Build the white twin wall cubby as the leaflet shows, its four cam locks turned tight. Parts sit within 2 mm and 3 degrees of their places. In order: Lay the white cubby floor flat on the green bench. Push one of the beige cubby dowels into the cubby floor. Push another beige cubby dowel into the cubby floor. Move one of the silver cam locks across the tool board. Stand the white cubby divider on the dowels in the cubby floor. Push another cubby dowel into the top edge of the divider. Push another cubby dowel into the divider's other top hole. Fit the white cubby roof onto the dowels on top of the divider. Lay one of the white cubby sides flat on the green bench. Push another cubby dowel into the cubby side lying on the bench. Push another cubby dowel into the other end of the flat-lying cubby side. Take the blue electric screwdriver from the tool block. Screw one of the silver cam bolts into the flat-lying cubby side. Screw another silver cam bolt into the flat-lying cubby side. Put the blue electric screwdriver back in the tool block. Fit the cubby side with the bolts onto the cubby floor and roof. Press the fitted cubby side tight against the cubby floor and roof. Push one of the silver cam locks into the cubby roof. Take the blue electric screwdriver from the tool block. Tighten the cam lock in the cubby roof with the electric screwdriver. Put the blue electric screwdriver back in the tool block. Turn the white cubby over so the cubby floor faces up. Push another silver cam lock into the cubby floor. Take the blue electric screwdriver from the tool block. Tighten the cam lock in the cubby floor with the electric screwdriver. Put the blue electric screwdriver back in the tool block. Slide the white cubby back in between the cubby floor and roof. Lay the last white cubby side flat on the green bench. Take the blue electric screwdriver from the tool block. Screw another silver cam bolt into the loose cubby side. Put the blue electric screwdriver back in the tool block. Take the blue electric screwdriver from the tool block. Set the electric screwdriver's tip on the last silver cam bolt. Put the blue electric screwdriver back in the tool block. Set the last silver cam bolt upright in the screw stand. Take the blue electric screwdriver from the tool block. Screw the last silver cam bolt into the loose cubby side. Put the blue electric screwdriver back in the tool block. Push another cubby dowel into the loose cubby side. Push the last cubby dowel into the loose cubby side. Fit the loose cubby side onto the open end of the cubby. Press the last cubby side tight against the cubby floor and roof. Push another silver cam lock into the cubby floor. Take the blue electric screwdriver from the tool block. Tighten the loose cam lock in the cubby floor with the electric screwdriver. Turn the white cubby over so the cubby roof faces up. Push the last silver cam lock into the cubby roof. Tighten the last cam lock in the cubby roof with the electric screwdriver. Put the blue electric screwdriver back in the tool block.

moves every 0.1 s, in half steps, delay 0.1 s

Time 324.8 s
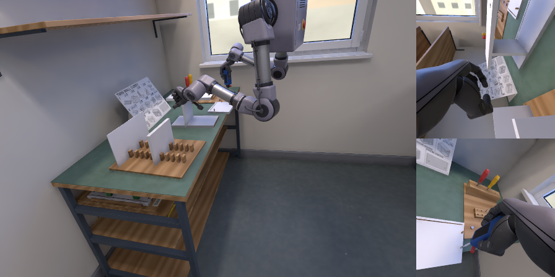C528 R521601671500600502432499573034t509520624i522568625m505570626r487572621l469563609e601585613 L443597537421557521489521403006t516469608i522438610m505457574r489460566l473462559e548587469

R506520496
hold
hold
hold
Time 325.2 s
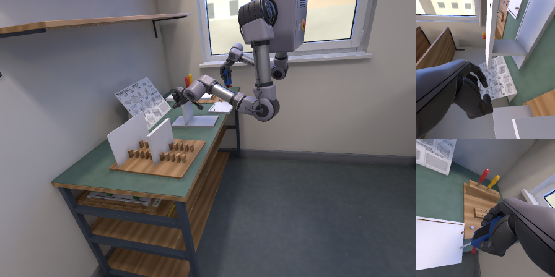C528 R521601672500600502432499573034t507520623i522567625m505571626r487573622l469563609e602585613 L443597537421557521489521403006t516469608i522438610m505457574r489460566l473462559e548587469

hold
hold
hold
hold
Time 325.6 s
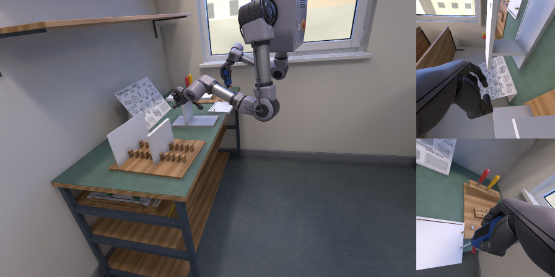C528 R521602672500600502432499573034t507520623i522567625m505571626r487573622l469563609e602585613 L443597537421557521489521403006t516469608i522438610m505457574r489460566l473462559e548587469

hold
hold
hold
hold
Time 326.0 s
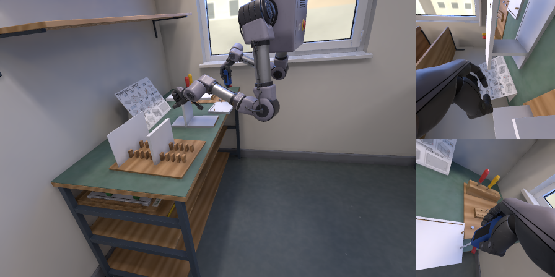C528 R521602671500600502432499573034t507520623i522567625m505571626r487573622l469563609e602585613 L443597537421557521489521403006t516469608i522438610m505457574r489460566l473462559e548587469

hold
hold
Rt513541485
hold
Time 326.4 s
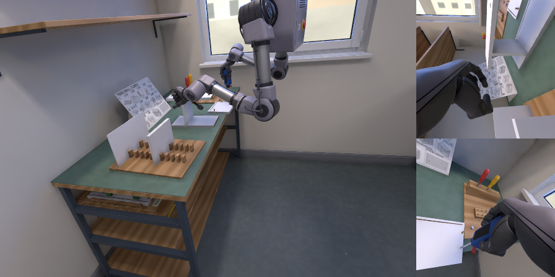C528 R521602671500600502432499573034t507520623i522567625m505571626r487573622l469563609e602585613 L443597537421557521489521403006t516469608i522438610m505457574r489460566l473462559e548587469

hold
hold
hold
hold
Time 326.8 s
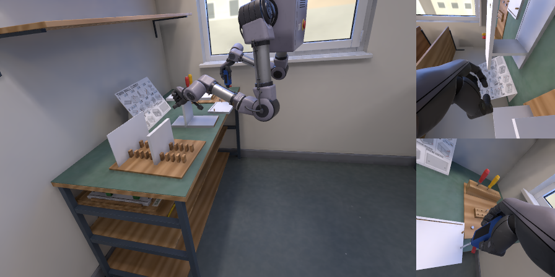C528 R521602671500600502432499573034t508520623i522567625m505571626r487573622l469563609e602585613 L443597537421557521489521403006t516469608i522438610m505457574r489460566l473462559e548587469

R504518495
R504520495
hold
hold
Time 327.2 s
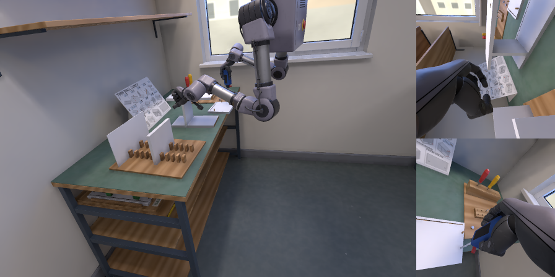C528 R521602671500600502432499573034t508520623i522567625m505571626r487573622l469563609e602585613 L443597537421557521489521403006t516469608i522438610m505457574r489460566l473462559e548587469

hold
hold
hold
hold
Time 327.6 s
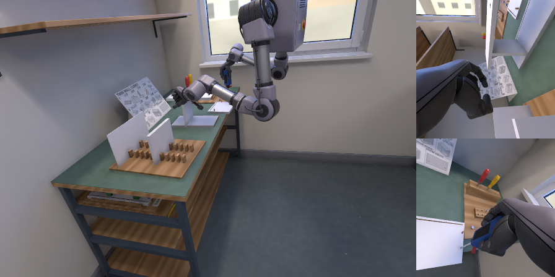C528 R521602671500600502432499573034t508520623i522567625m505571626r487573622l469563609e602585613 L443597537421557521489521403006t516469608i522438610m505457574r489460566l473462559e548587469

hold
hold
hold
R506520496
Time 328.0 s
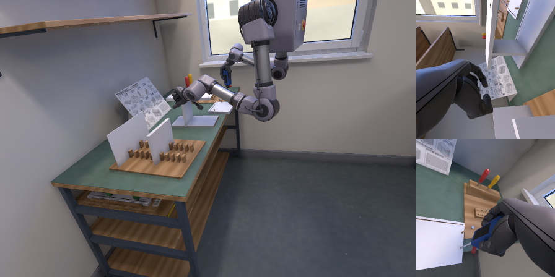C528 R521602671500600502432499573034t508520623i522567625m505571626r487573622l469563609e602585613 L443597537421557521489521403006t516469608i522438610m505457574r489460566l473462559e548587469

hold
hold
hold
hold
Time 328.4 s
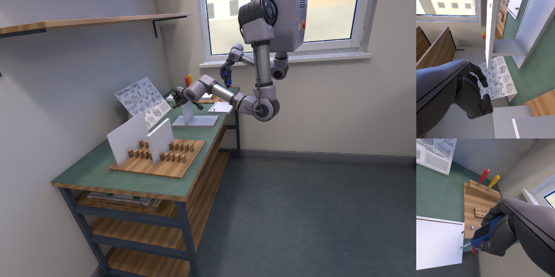C528 R521602672500600502432499573034t507520623i522567625m505571626r487573622l469563609e602585613 L443597537421557521489521403006t516469608i522438610m505457574r489460566l473462559e548587469

hold
hold
hold
hold
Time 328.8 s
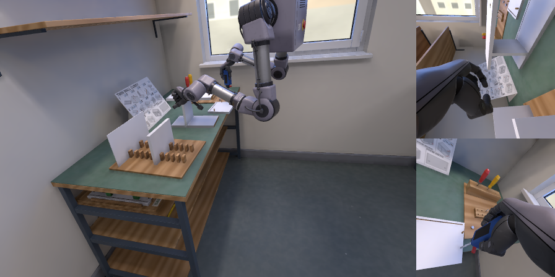C528 R521602672500600502432499573034t507520623i522567625m505571626r487573622l469563609e602585613 L443597537421557521489521403006t516469608i522438610m505457574r489460566l473462559e548587469

Rt514541485
hold
R504516495
R503508497
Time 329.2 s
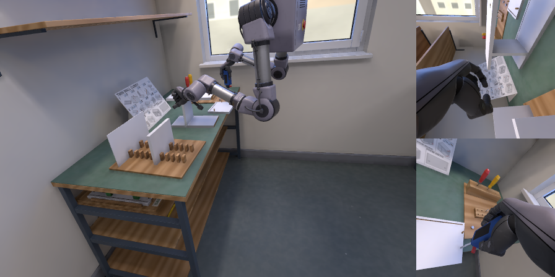C528 R521602672500600502432499573034t508520624i522568625m505571626r487573622l469563609e602585613 L443597537421557521489521403006t516469608i522438610m505457574r489460566l473462559e548587469

R501500498
R500490500
R498480499
R497472501t504541485i498476492
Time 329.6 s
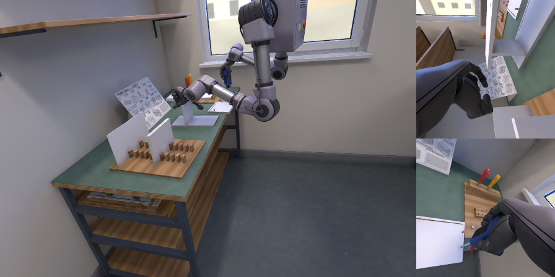C528 R521601671501600501432500573035t515520624i522569626m505570626r487569621l469563609e601585614 L443597537421557521489521403006t516469608i522438610m505457574r489460566l473462559e548588469

R499474502
R499484502
R500492500t502540484i498476491
hold
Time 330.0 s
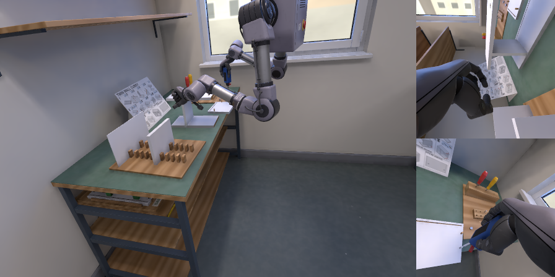C528 R521597671501600501432500574034t514520624i522569626m505570626r487569621l469563609e600584616 L443597537421557521489521403006t516469608i522438610m505457574r489460566l473462559e548588469

hold
hold
Rt504540485i498477492m500486495
hold
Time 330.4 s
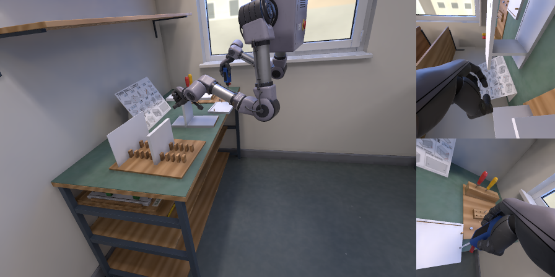C528 R521596671501600501432500574034t512520624i522568626m505571626r487571622l469563609e600584616 L443597537421557521489521403006t516469608i522438610m505457574r489460566l473462559e548587469

hold
hold
B499498504
Rt504540485 B494493514
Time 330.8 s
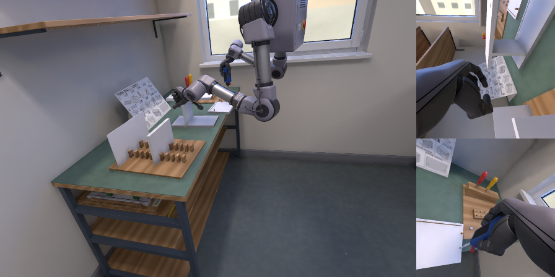C528 R521597671501600501432500574034t510520624i522568626m505571626r487571622l469563609e600584616 L443597537421557521489521403006t516469608i522438610m505457574r489460566l473462559e548587469

B487487528
R504498502 B480480542
B474474554
B470468564
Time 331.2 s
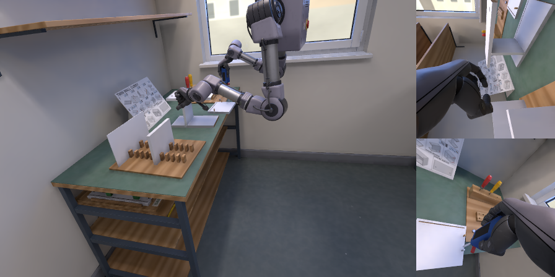C528 R516597668501600501426500567034t508521623i522568625m505571626r487572622l469563609e600584621 L451597526419557514499521402006t516469608i522438610m505457574r489460566l473462559e566587469

B468465570
B467464572
B467465572
B469466570
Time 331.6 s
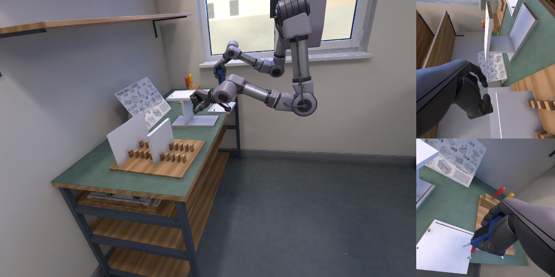C528 R508596659501600501413500550034t508521623i522568625m505571626r487572622l469563609e600584631 L474597508418557497519521404006t516469608i522438610m505457574r489460566l473462559e599587476

B472469563
B475474554
B481480541
B487487528
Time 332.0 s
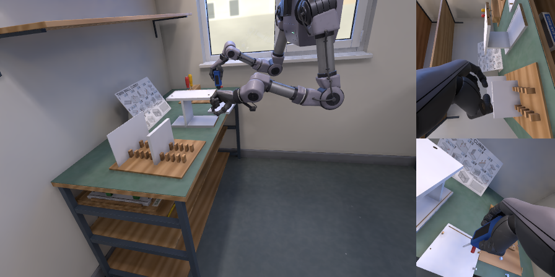C528 R503596651500600501406500534034t508521623i522568625m505571626r487573622l469563609e598584639 L497597496420557482536522409006t516469608i522438610m505457574r489460566l473462559e623587485

B494494513
hold
hold
hold
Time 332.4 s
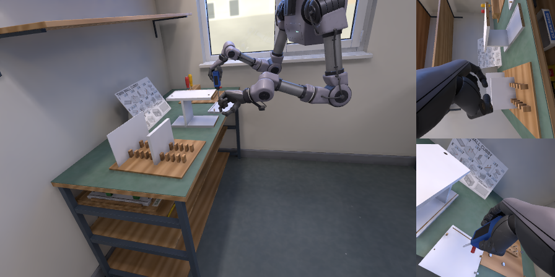C528 R502596649500600501405500530034t508521623i522568625m505571626r487573622l469563609e598584640 L501597493421557479539521410006t516469608i522438610m505457574r489460566l473462559e626587487

hold
hold
hold
R491492544
R481486587502498501500
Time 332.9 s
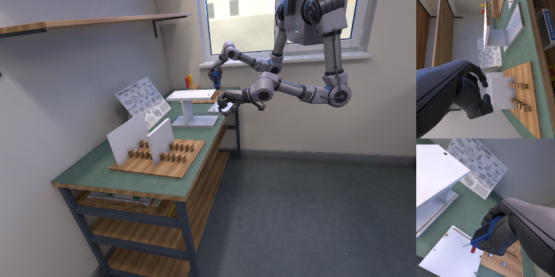C528 R502596649500600501405500530034t508521623i522568625m505571626r487572622l469563609e598582645 L501597493421557479539521410006t516469608i522438610m505457574r489460566l473462559e626588487

R477480614
R478480612502498501500
R479484604
R478484606502500501500
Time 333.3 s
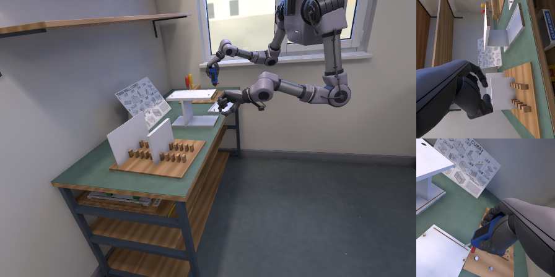C528 R497593672500600502404499529034t508521623i522568625m505571626r487573622l469563609e599567669 L501597494421557479539521410006t516469608i522438610m505457574r489460566l473462559e626587487

R477482607504498502500
R476480605
R478482606
R477482603502500501500
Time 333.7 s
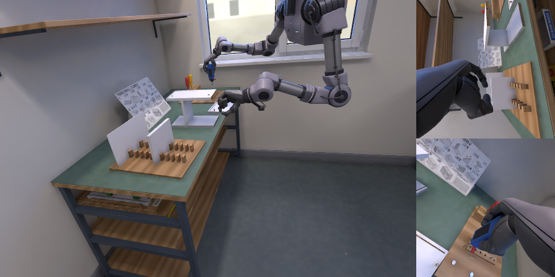C528 R492590695500600503404499528034t508521623i522568625m505571626r487573622l469563609e595555679 L501597494421557479539521410006t516469608i522438610m505457574r489460566l473462559e626587487

R477484603504498502500
R480488596
R487504564
R493520532
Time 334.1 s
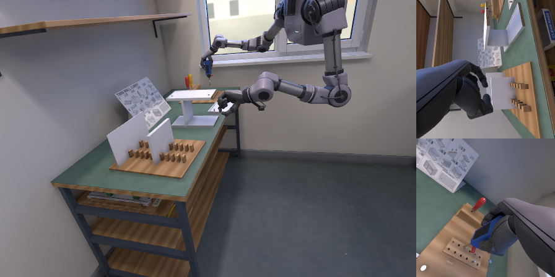C528 R487588716499600504404498527034t508521623i522568625m505571626r487573622l469563609e586551680 L501597494421557479539521410006t516469608i522438610m505457574r489460566l473462559e626587487

R498522510503500499500t508539486m500484494
R498514506
hold
hold
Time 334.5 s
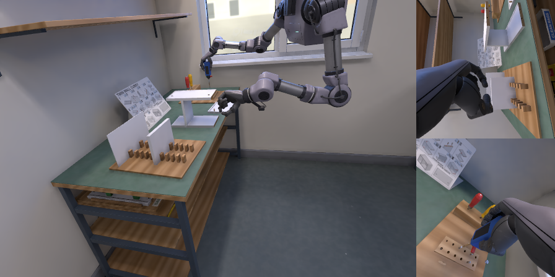C528 R486592718499600504404498527034t508520624i522568625m505571626r487572622l469563609e585552678 L501597493421557479539521410006t516469608i522438610m505457574r489460566l473462559e626587487

hold
hold
R500498500
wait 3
R498506499
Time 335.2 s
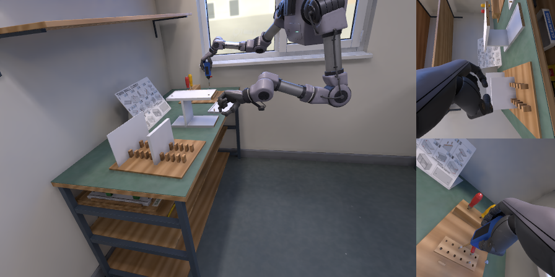C528 R487592718499600504404498527034t509520624i522568625m505571626r487572622l469563609e585552678 L501597493421557479539521410006t516469608i522438610m505457574r489460566l473462559e626587487

R498514499
R498518499
R497516501
R499510502
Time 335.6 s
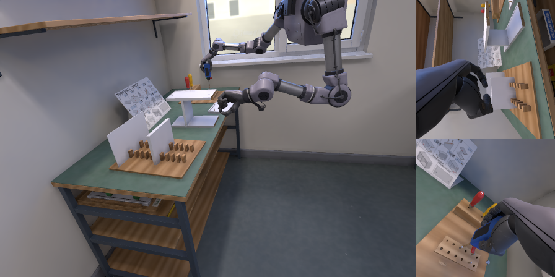C528 R486596718499600504404498527034t509520624i522568625m505571626r487572622l469563609e584554677 L501597493421557479539521410006t516469608i522438610m505457574r489460566l473462559e626587487

hold
R500500500
hold
R498502499
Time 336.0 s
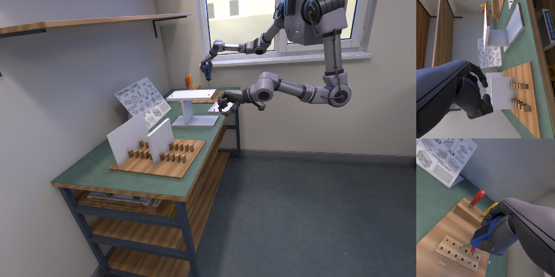C528 R486596718499600505404498527034t509520624i522568625m505571626r487572622l469563609e584554677 L501597493421557479539521410006t516469608i522438610m505457574r489460566l473462559e626587487

hold
R499500502
R499500502
R500502500
